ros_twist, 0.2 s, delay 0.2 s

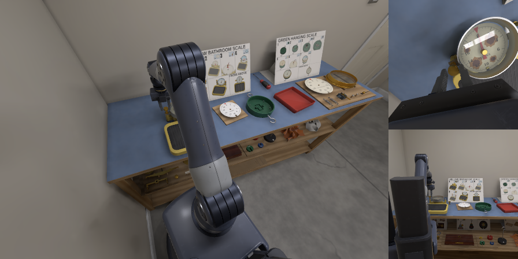R 593 -51 107, -1 0 -100, -34 -94 1, 30. Base. Camera 6 115 675, 53 -31 -79, -51 -86 0

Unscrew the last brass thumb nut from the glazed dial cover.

twist: {linear: {x: 0.000, y: 0.000, z: 0.000}, angular: {x: 0.00, y: 0.00, z: -0.58}}
gripper: {position: 0.039}
cmd_vel: {linear: {x: 0.000, y: 0.000}, angular: {z: 0.00}}
